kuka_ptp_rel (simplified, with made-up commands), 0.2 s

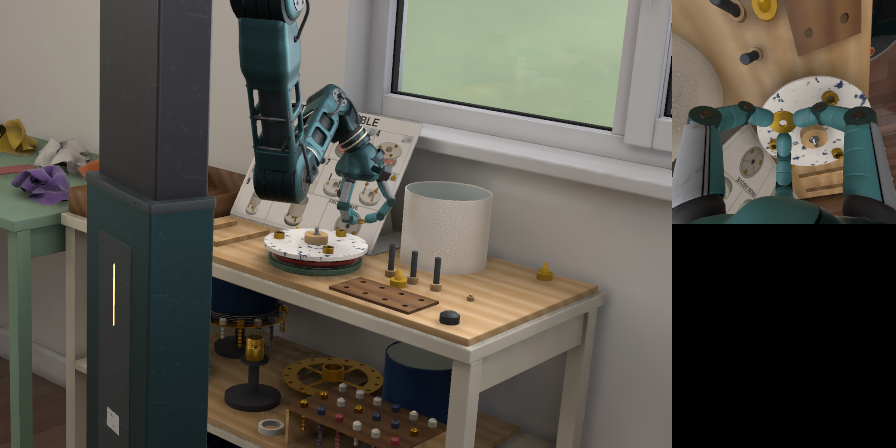R joints -38 14 104 -39 -101 -120, 424 181 892, 1 0 -100, -82 58 -1, 25, tips 0 -22 136, 18 10 136, -18 10 136. Torso joints 719. Base. Camera -869 -1530 1449, 57 78 -25, 82 -57 6

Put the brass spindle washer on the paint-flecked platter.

PTP_REL {A1 -6.94, A2 0.88, A3 -2.19, A4 -1.86, A5 -2.99, A6 5.70}
GRIP(10.3)
